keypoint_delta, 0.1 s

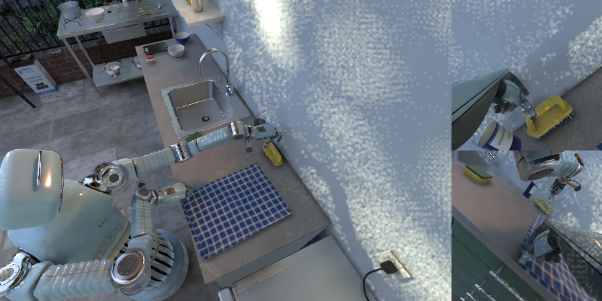R -240 954 435, 0 100 0, 86 0 51, 10, tips 17 65 128, 17 112 127, 6 70 82, -9 63 72, -21 61 62. L 211 836 664, 17 98 6, -93 18 -33, 26, tips 17 -54 128, 16 -124 128, 7 -68 82, -9 -63 72, -20 -61 63. Camera 1885, -3 80 60, 100 3 0

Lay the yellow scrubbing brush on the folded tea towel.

R500496500503501502495501498t499501499i500500500m500499500r500501500l501500500 L500500500504499501496501498t499499500i500501500m500499499r500500499l500500500
